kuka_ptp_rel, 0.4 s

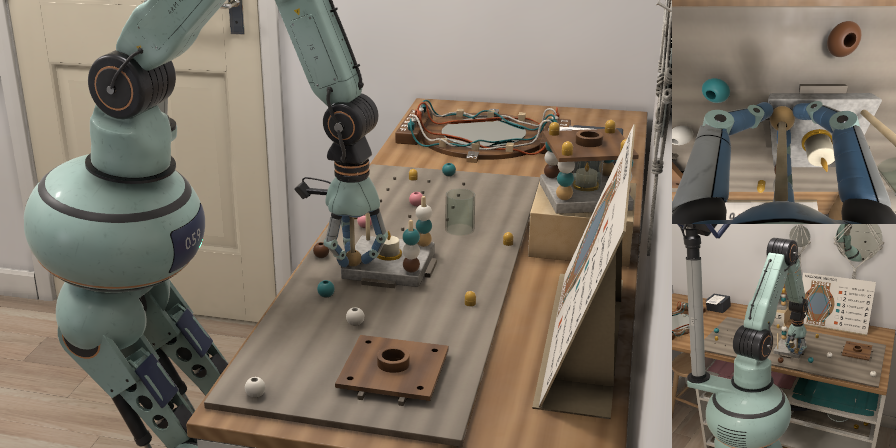R joints 7 29 120 3 23 -69, 391 -55 833, -1 0 -100, 51 86 0, 27, tips 0 -23 146, 18 10 146, -18 10 145. Torso joints 268. Base. Camera 832 -1617 1640, -26 87 -42, 96 27 -3

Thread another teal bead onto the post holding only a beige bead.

PTP_REL {A1 0.00, A2 -0.08, A3 0.02, A4 -0.01, A5 0.05, A6 0.01}
GRIP(42.9)
SET_thumb({thumb_x 0.0, thumb_y -4.8, thumb_z 0.0})
SET_index({index_x 6.0, index_y 3.7, index_z 0.5})
SET_middle({middle_x -5.0, middle_y 3.1, middle_z 0.5})
